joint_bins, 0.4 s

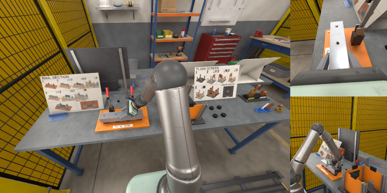R joints -11 29 -2 117 72 54 44, 485 238 84, 1 76 -64, 100 -1 0, 52. Torso joints 460. Base. Camera 15 138 659, 74 -10 -67, -14 -99 0

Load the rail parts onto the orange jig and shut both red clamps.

124 133 124 129 134 128 121 97 128 128 128 128
